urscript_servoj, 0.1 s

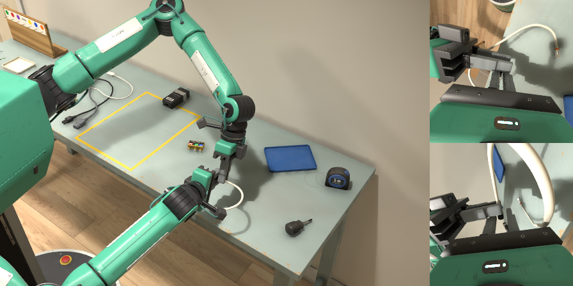R joints 62 -4 -73 76 -94 34 -117, 551 340 922, 0 94 -35, -7 -35 -93, 24. L joints -53 125 37 99 -49 59 22, 574 339 929, -3 -36 -93, -3 93 -36, 8. Torso joints 572. Camera 991 -479 1836, -36 67 -65, 88 47 -1
servoj([1.0767, -0.0717, -1.2766, 1.3234, -1.6341, 0.5972, -2.0401]) # right
rq_move(200) # right
servoj([-0.9169, 2.1858, 0.6384, 1.7280, -0.8613, 1.0327, 0.3842]) # left
rq_move(236) # left
set_torso([0.572])

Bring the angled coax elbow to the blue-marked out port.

servoj([1.0785, -0.0742, -1.2759, 1.3200, -1.6326, 0.5991, -2.0404]) # right
rq_move(245) # right
servoj([-0.9167, 2.1851, 0.6387, 1.7282, -0.8606, 1.0336, 0.3828]) # left
rq_move(255) # left
